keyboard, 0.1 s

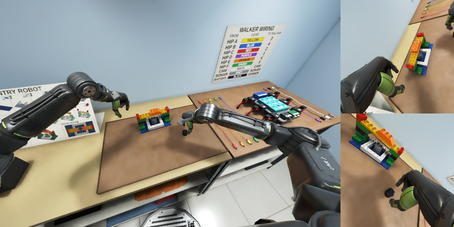R 90 487 402, 0 100 -1, -36 1 93, 27, tips 15 18 124, 15 75 125, 7 43 74, -10 40 66, -21 39 59. L -232 379 417, -3 100 0, -34 -1 -94, 25, tips 15 -19 124, 15 -75 126, 6 -44 74, -10 -40 65, -21 -39 60. Base. Camera 546, 0 68 73, 100 0 0

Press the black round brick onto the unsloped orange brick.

R> a1 f2 w1 L> a6 s2 e1
